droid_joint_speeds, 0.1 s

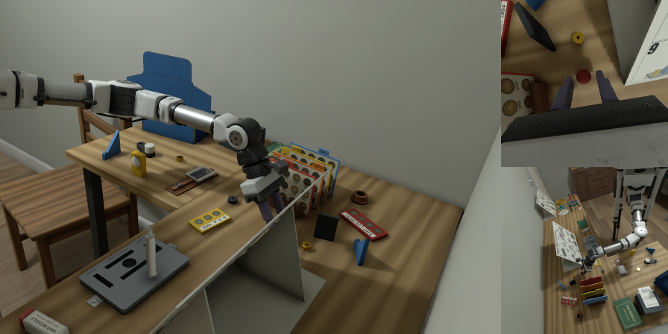R joints -21 78 85 73 102 60 1, 906 -258 42, 32 -41 -86, -79 -61 0, 40. Torso joints 624. Base. Camera 552 -963 606, 32 82 -48, 95 -31 9

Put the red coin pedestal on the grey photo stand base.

[0.08, -0.07, 0.01, -0.15, -0.01, -0.09, 0.09, 0.63, 0.000, 0.000, 0.000, 0.00]
